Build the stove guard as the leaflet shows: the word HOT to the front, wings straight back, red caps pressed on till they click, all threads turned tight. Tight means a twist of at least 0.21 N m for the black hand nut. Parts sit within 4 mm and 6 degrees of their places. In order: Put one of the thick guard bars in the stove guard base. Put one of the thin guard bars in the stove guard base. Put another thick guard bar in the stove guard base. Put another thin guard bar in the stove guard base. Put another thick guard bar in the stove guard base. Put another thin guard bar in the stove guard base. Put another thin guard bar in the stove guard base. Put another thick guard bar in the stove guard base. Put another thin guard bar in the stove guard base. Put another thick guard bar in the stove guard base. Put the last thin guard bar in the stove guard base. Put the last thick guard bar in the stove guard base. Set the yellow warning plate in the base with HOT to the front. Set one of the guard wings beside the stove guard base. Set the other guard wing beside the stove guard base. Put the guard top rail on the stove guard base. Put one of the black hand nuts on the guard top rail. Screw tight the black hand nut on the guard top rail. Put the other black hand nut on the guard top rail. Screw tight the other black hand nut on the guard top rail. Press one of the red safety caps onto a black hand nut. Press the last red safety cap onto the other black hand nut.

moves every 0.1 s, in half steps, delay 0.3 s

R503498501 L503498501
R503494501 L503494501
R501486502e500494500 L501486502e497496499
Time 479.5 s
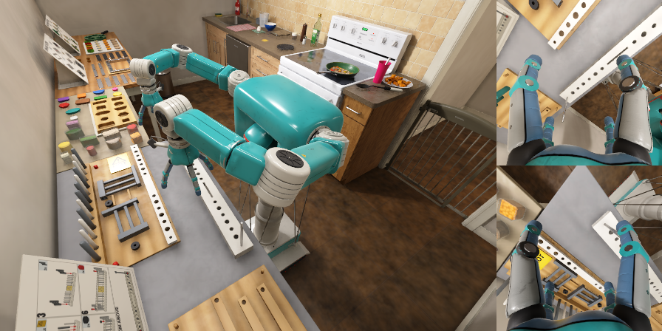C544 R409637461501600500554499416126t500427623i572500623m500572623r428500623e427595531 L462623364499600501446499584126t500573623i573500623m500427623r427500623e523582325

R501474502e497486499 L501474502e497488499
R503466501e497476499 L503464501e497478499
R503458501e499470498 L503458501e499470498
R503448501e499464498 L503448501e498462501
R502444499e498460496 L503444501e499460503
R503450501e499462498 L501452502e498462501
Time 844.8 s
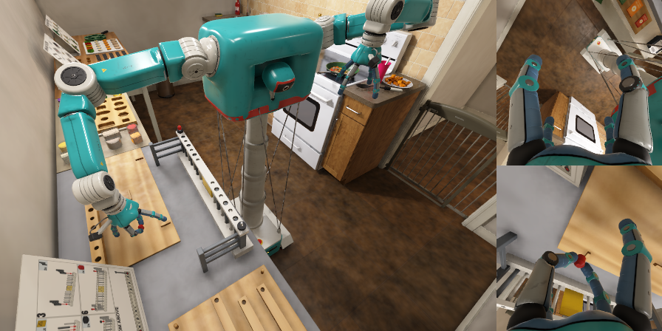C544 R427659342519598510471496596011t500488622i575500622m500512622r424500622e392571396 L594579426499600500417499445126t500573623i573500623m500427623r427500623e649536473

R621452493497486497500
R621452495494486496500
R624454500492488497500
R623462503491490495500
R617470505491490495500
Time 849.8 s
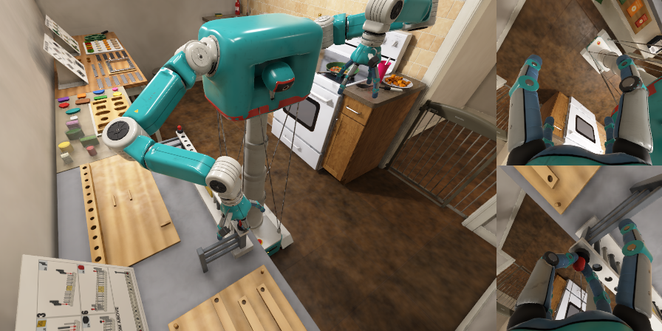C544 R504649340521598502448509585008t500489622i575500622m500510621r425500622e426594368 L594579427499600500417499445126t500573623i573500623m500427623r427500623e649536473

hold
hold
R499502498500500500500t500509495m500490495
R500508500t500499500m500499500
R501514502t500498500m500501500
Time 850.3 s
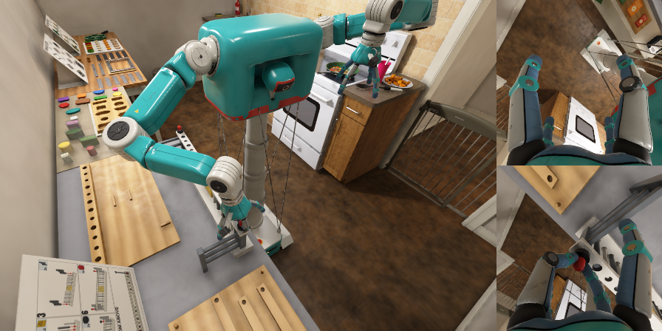C544 R504649340521598502447509585008t500489622i575500622m500510621r425500622e427594368 L594579427499600500417499445126t500573623i573500623m500427623r427500623e649536473

Rt500497500m500502500
Rt500497499m500504501
Rt500492500i506500497m500511503r494500497
Rt500480501i511500494m500524504r487500493
Rt500477501i515500491m500534505r487500493
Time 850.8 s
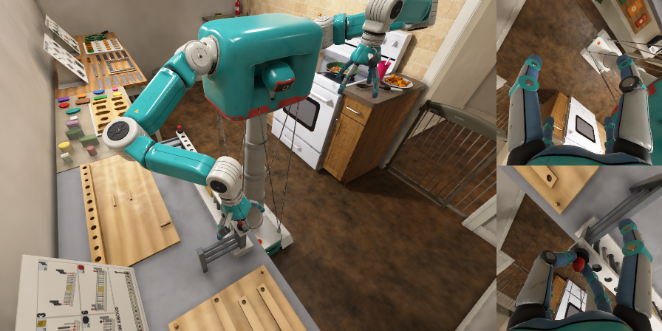C544 R504649340521598502447509584011t500486622i575500622m500510619r425500622e427595368 L594579427500600500417499445126t500573623i573500623m500427623r427500623e649536473

Rt500486501i513500492m500538505r487500492
Ri510500493m500538504r490500493
Ri506500495m500509501
Ri504500497m500493500r496500497
Rm500488501
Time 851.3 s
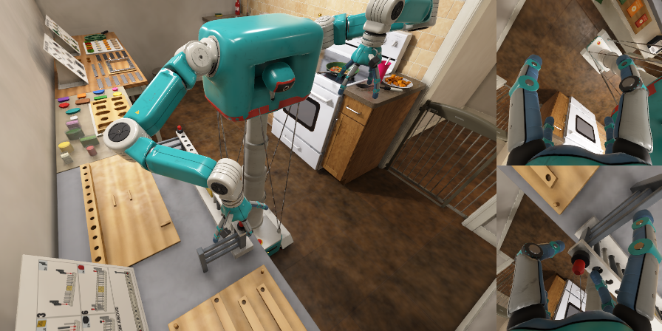C544 R504651340520598503447509585064t500463623i591500613m500541623r410500613e427595368 L594579426499600500417499445126t500573623i573500623m500427623r427500623e649536473

Rm500491500r499500499
hold
hold
Rr498500498
R498496501r497500497
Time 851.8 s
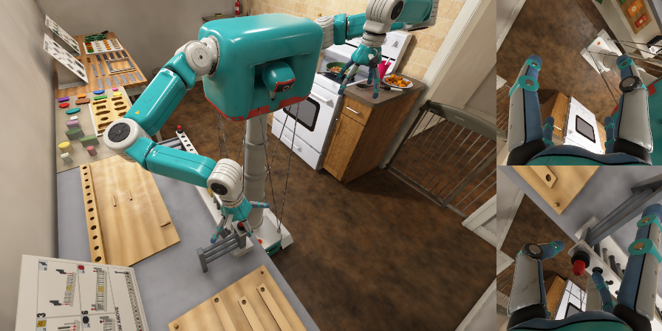C544 R504651340521598502447509585063t500463623i596500609m500539623r404500609e427595368 L594579426499600500417499445126t500573623i573500623m500427623r427500623e649536473

R498488501
R498472501
R500454500
R500436500
R490428496
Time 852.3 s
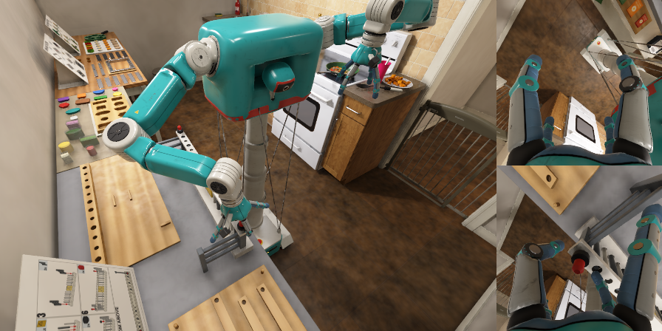C544 R504649340520598502447509585061t500463623i596500609m500537623r406500611e427595368 L594579426499600500417499445126t500573623i573500623m500427623r427500623e649536473

R476430488
R466436482
R462438477
R465446478
R472460486
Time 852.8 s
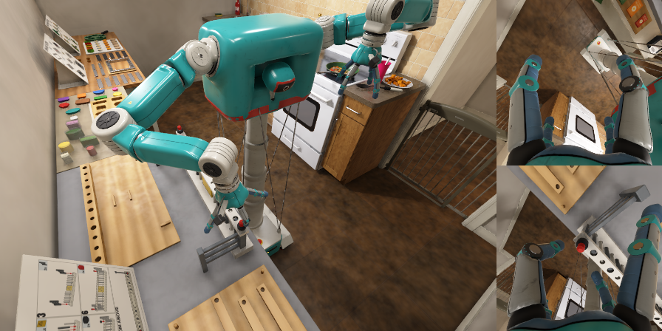C544 R500632338520598502447509585061t500463623i596500609m500537623r406500611e424586366 L594579426499600500417499445126t500573623i573500623m500427623r427500623e649536473

R484476492
R492488497
hold
hold
hold
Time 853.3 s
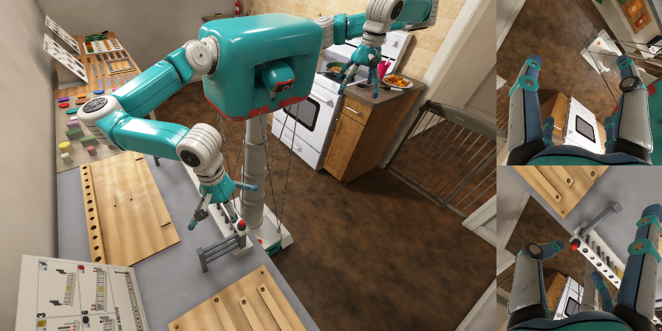C544 R493622333520598502447509584061t500463623i596500609m500537623r406500611e419578366 L594579426499600500417499445126t500573623i573500623m500427623r427500623e649536473

hold
hold
hold
hold
hold
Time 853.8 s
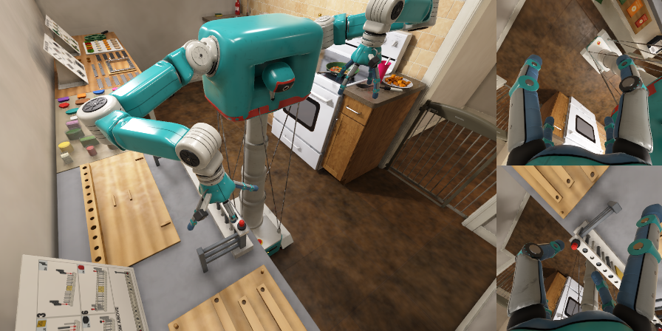C544 R493622333520598502447509584061t500463623i596500609m500537623r406500611e419578366 L594579426499600500417499445126t500573623i573500623m500427623r427500623e649536473

hold
hold
hold
hold
hold
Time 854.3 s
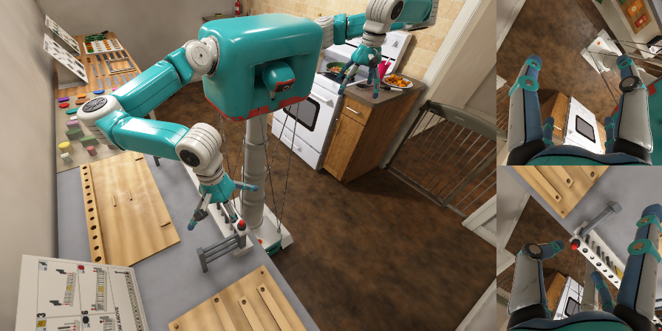C544 R493622333520598502447509584061t500463623i596500609m500537623r406500611e419578366 L594579426499600500417499445126t500573623i573500623m500427623r427500623e649536473

hold
hold
hold
hold
hold
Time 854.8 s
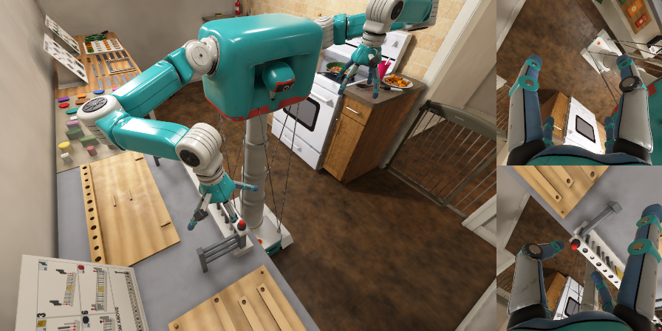C544 R493622333520598502447509584061t500463623i596500609m500537623r406500611e419578366 L594579426499600500417499445126t500573623i573500623m500427623r427500623e649536473

done
